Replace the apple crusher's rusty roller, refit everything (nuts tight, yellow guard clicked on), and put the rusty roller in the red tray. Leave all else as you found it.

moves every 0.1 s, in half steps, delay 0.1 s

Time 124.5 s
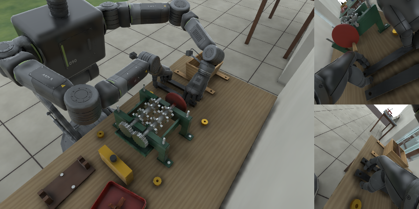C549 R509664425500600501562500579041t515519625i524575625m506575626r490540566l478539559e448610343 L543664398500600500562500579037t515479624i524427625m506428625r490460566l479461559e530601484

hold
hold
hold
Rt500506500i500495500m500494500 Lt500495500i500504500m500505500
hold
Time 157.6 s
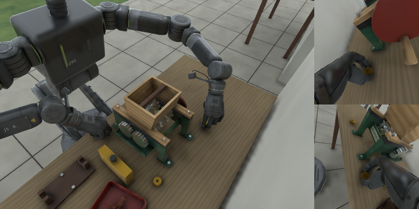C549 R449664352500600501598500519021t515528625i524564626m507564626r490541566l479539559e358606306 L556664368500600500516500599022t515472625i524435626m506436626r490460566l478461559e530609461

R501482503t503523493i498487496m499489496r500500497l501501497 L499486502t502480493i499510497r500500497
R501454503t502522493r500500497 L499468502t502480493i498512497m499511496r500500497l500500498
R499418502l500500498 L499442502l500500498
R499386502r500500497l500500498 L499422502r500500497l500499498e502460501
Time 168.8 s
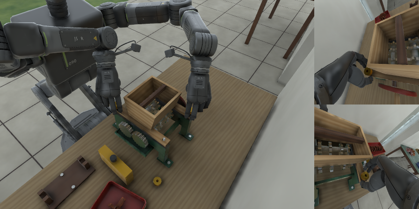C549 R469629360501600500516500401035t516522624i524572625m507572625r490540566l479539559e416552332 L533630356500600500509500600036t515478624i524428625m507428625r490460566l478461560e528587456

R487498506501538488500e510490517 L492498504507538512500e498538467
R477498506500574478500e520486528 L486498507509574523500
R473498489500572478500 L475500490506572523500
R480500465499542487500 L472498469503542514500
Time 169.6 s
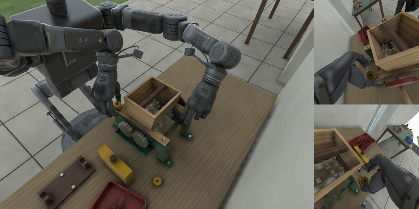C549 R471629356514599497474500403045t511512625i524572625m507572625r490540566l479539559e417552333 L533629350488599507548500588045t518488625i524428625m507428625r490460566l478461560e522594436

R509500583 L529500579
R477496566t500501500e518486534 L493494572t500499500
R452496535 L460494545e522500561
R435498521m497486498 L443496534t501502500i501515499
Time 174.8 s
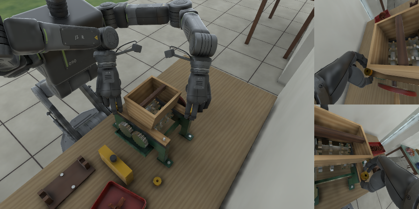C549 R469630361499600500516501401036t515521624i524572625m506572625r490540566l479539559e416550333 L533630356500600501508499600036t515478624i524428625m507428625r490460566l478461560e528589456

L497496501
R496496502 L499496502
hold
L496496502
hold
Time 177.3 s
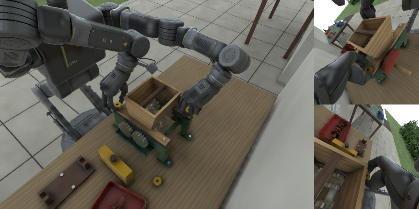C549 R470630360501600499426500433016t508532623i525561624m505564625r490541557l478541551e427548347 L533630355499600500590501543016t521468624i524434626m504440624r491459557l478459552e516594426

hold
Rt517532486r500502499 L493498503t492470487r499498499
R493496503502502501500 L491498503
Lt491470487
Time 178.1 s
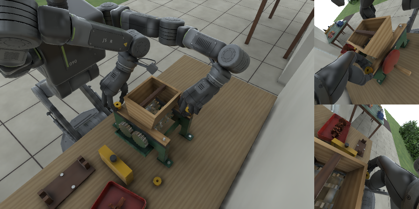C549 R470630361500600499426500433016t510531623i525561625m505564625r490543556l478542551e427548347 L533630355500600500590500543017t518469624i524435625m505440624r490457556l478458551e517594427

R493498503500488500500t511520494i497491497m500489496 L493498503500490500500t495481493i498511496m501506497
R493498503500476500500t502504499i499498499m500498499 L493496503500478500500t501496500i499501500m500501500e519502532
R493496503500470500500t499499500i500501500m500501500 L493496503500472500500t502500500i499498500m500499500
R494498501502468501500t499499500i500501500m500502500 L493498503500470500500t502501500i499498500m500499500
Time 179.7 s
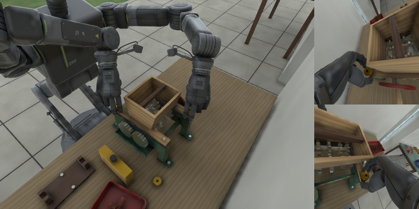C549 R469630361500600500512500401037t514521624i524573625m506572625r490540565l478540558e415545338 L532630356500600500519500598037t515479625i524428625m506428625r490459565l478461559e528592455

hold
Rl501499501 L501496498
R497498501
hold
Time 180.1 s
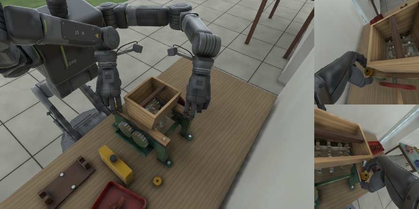C549 R469630361500600500512500401037t514521624i524573625m506572625r490540566l479539559e415545339 L533630356500600500519500598037t515479625i524428625m506428625r490459566l478461559e528592455

hold
R497498501500488500500t501502500i499498500m500497500 L497498501500488500500t500496500i500503500m500503500
R497498501500478500500t501508500i499492500m500491500 L497498501500478500500t500491500i500508500m500509500
R497498501501480498500t500512500i500489500m500488500 L497496501498482499500t500487500i500512500m500512500
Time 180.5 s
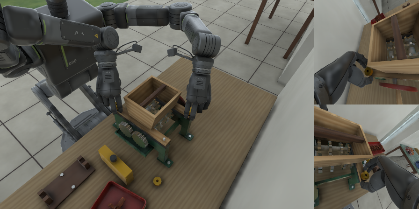C549 R469630361500600500516500401035t515522624i524572625m506571625r490540566l479539560e415545338 L533630356500600500515500599033t515477625i524429625m506429625r490459566l478461559e528592455

Rt500511500i500489500m500488500 Lt500488500i500512500m500512500
Rm500498499 L497498501500498500500t501496498i499500499m500499499
R499498502500508500500t501510496i499496498m499494496r500500499l500500499 L497500501500506500500t502484494i498503498m500503497r500500498l501500498
R499500502500542500500t502523491i498491496m499488493r500500497l500500497e529494529 L497500501501540498500t504471488i498509495m500508494r500500497
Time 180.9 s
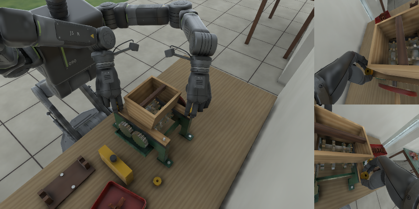C549 R469630361500600500523500403021t515528625i524564626m507565626r490540566l479539560e413546336 L533629356500600500509500600022t514473625i524436626m506437626r490459566l478461559e529591456

R499500502500580500500t503527489i497488495m499485493 L498498499501578498500t504468487i498514495m500512494l501500497e490538443
R498498499499604502500t503520493i498490497m500489496r500500497l501500497 L498496499500602500500t503468487i498517494m499514494r500500497
R496498499499608502500t507523492i498489496m500487495r500500497l501501497 L496496499499608502500t500470487i498518494r500500497l501500498
R496496499500596500500t511526490i498488496m499485494 L493496500499598502500t495471487m500512495l500500498
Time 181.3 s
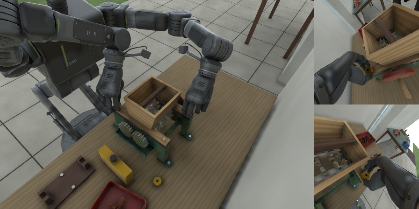C549 R470630361500600500471500404017t508531623i524563625m506564625r490540563l479539556e420545343 L534630356500600500555500583016t523468624i524434625m505439623r490459562l479461556e527596448

R497496501500582500500t514529488i497488495m499483492r500500497l500500498 L491496499500584500500t491472488i497519494m501510496r500500497l500500498e444478390
R497496501500564500500t517529488r500500497l500500498 L492494502500564500500
R497496501500538500500t520528488i497487495m500485493l500500498 L491494503501538498500t487472487i497519493m501508496r500499497l500499498
Rt522527489r500501498l500501498
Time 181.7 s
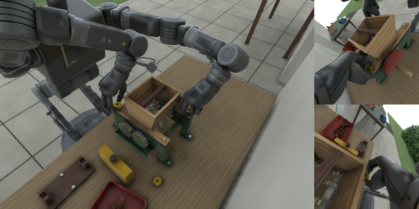C549 R469630361499600500428499431013t504534622i524563624m507561624r490540559l479540553e426548346 L534630355500600499589501546015t527468623i523434625m505442624r490460559l479460554e518594429

Lt484471487r500499498l500499498
Rt520527488i497485494m499489495r500501498l500501499 L496496502500502500500i499517494
Lt484470486i499516494r499499499l500499499
Rt516523491i497486495m499491496 Lt489474489i499514495m500509496
Rt508510497i498494498m500496498r500500501 L497496501t493489497i499506499m500504499r500499500
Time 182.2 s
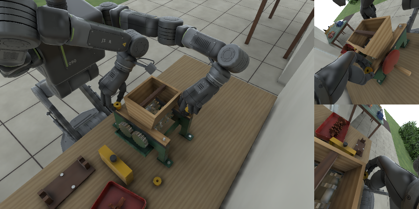C549 R468630361499600500426499433012t507534622i525563624m506560624r490541557l478541551e427548346 L533630356500600499590500543016t524468624i523436625m505439624r490458557l478459551e516593426

R505494496t500499500i500501500m501500500 L497494501t500501500i499500500m501500500r501501500l500501501
Rt500499500m500501500 Lt500501500i499499500m500499500
R502494497t501498500i500502500m500501500 Lt499501500i500498500m500498500
Rt502498500i500502500m500501499 Lt499501500i500498500m500498500
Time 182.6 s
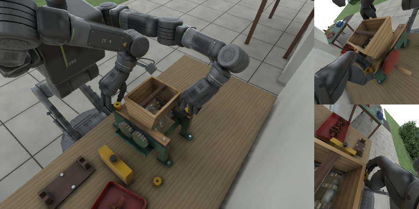C549 R469630361499600500426499433017t504532622i525565625m507562624r491541558l478541551e427548346 L533629355500600500590500543020t526471624i522434625m505438624r491459557l478459552e516593426

R501494498t503496500i500504500m500504499l500499501 Lt498504500i500495500m500495500r500500501
R500484500499488497500t507490501i500508500m500510500r500500502 L497488501500494500500t494510500i500492500m501490500r500501504l501501503
R494470501501474498500t509489502m500512501r499501504l500499505 L499474502500484500500t491510500i501493500l501501504
R476462489500466500500t507493502i499504501m500508501r500499506e458472491 L506466506500470500500t493506500i501497500m501494501r499500506l500501503
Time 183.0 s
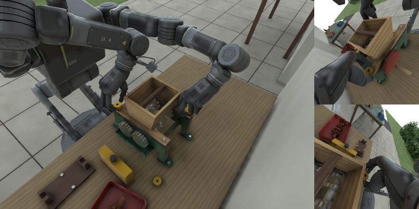C549 R469628361500600500429500430030t509524623i525571625m507569624r491541559l478540552e426548346 L533628355500600500589500545033t522477624i522428625m505431625r491460559l478460554e516593426

R456464468500466500500m500502501r500499504 L514466514500458500500t496501500r499500505l500500502
R449472444500468500500r500498503l500500502 L533472534500466500500t498499500l500500502
R455480427500466500500t501501500r500500502l500500502 L549478557500480500500r500500502
R486488423500448500500 L537484571500484500500r500500502l501500502e534498578
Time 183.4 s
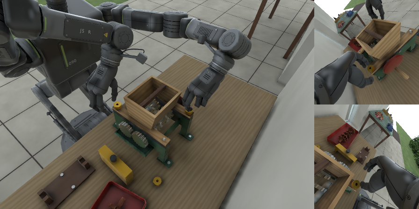C549 R461622351500600500449500414039t514520624i524573626m507574625r490540564l478540557e412543339 L539622361500600500577500564039t516480624i523426625m506427625r490460565l478461557e523591438

R523492429500424500500r500501502l501500502 L509488576500478500500r500500501
R549496441498410499500e458524455 L473492573500468500500l500500502
R558496445498408499500e461528454 L449496569500460500500l500500501
R560498446498406499500e457534452 L429498566500454500500
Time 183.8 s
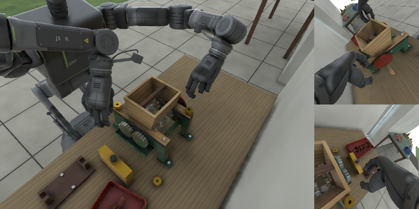C549 R468621339500600501501501400038t515520624i524573626m507574625r490540566l479540559e402547329 L537621375501600500562500578038t516480624i523426625m506427625r490460566l478461559e530593461

R563500441498402499500e453546444 L418498568499450502500
R568502438498396499500e451558441 L413500572499448502500
R570500436499394497500e453562444 L413498572501448503500
R567498439499396497500 L415500569501450503500
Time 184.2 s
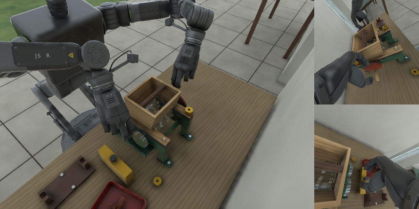C549 R480621329499600501556501417038t515520624i524573626m507574625r490540566l479540559e395554321 L523621387501600499536500593038t516480624i523426625m506427625r490460566l478461559e530592480

R562498443499404497500 L424502562501454503500
R557498447499412497500 L432504558500458500500
R555502450501418496500 L441510552502462501500
R557506451501418496500e533584472 L443520549502464501500
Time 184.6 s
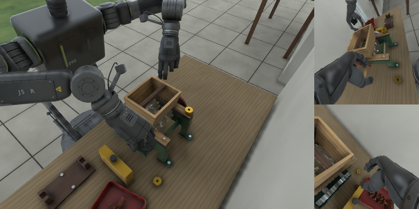C549 R493621317499600500596501473038t515520624i524573626m507574625r490540566l479540559e392569311 L508622400501600499503501600038t516480624i523426625m506427625r490460566l478461559e526590499

R553518454502422497500e552598477 L451534541502468501500e488498533
R548534457501428498500e564594487 L457548536500474500500
R538552465501440498500 L467562528500480500500
R529574474499452497500 L476580522501486503500
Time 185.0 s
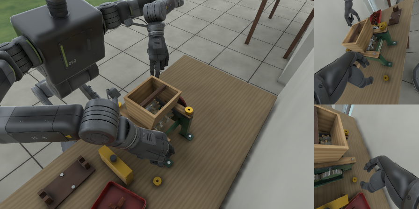C549 R502626309499600501599501516038t515520624i524573626m507574625r490540566l479540559e400583309 L500629406501600500486500599038t516480624i523426625m506427625r490460566l478461559e524591504

R521594483499466497500 L484588513500492500500
R511612491498482499500 L491596506500496500500
R502608497e508552498 L494588501
R498594499500498500500e504540501 L497576501
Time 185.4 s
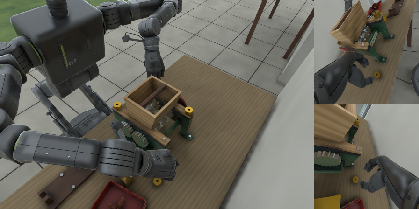C549 R506648306499600500593500536038t515520624i524573626m507574625r490540566l479540559e408598309 L498649408500600500481500598038t516480624i523426625m506427625r490460566l478461559e524599505

R497562501 L499548502
R499530502 L499522502
hold
hold
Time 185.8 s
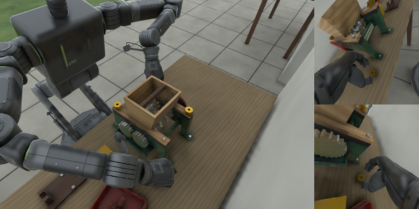C549 R506656306500600501593500536038t515520624i524573626m507574625r490540566l479540559e408602309 L498656408500600500481500598038t516480624i523426625m506427625r490460566l478461559e524602505

L497498501
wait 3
L500500500
hold
hold
R497498501
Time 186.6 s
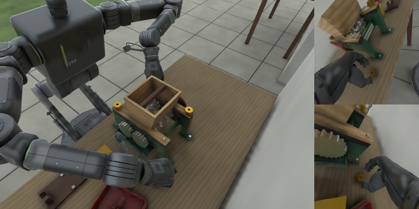C549 R506656306500600501593500536038t515520624i524573626m507574625r490540566l479540559e409602309 L498656408500600500481500598038t516480624i523426625m506427625r490460566l478461559e524602505

L497498501
R497500501 L497500501
R497510501498500499500 L497512501
R496522499 L497522501
R496528499 L497528501
R497526501 L499524502
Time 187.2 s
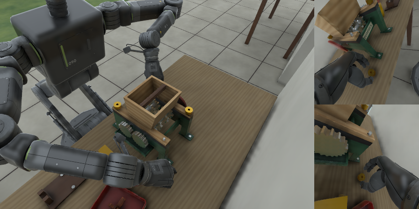C549 R505658306500600500593500536038t515520624i524573626m507574625r490540566l479540559e408603309 L498659408500600500481500598038t516480624i523426625m506427625r490460566l478461559e524604505

R497522501 L499522502
R499518502 L499520502e501504498
R497512501 L497514501
hold
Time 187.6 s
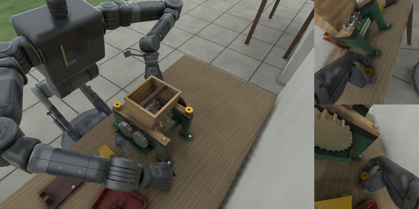C549 R505664306500600500593500536038t515520624i524573626m507574625r490540566l479540559e408606309 L498664409500600500481500598038t516480624i523426625m506427625r490460566l478461559e524605505

hold
hold
Rt500502500i500496500m500497500 Lt499498500i500502500m500503500
Rt500508500i500490500m500491500 Lt499492500i500508500m500509500
Rt500511500i500487500m500488500 Lt500489500i500512500m500512500
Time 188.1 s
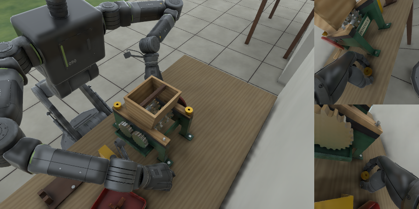C549 R505664306500600500593500536037t515521624i524572626m507573625r490540566l479540559e408606309 L498664408500600500481500598038t515479624i523427625m506427625r490460566l478461559e524606505

Rt500511500i500487500m500488500 Lt500489500i500512500m500513500
R499498502i500493499m500494499 Lt500495500m500506499
Rt501506498i499496498m499497498r500500499 Lt500496499i500501499m500502498
Rt502515495i498494497m499494496r500500497l500500498 Lt501487496i499504498m500505497r500500498l500500498
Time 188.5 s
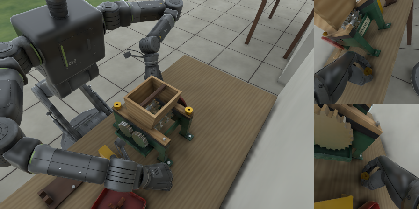C549 R505664306500600500593500536021t515527625i525561627m507563626r490540566l479540559e408606309 L498664408500600500481500598021t515473625i524437626m506437627r490460566l478461559e524605505

Rt503522492i498491496m499492495 Lt502479493i499508497m500509496r500500497l501500497
R499496502t502521493r500500497l501500497 L500494500t502478493i498510497m500510496
R499482502t502521493i498488496m500489496r500500497 L500470500t502479493i498512496m499512495r500500497l501499497
R497466501r500500497l501500498 L499440502r500500497
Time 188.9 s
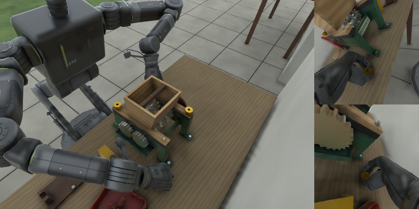C549 R505664306500600500593500536019t515529624i524562625m506564625r490540563l479540557e408606309 L498664408500600500481500598019t515471624i524436625m506437626r490460563l479461557e524605505

R498448499r500500497l500500498 L497404501l500500498
R497438501e500468500 L497382501t502479493r500500497l500500498
R499426502r500500497l500500498e502462501 L497372498500496500500
R497420501e499460502 L497376498500492500500r500499497l500499498
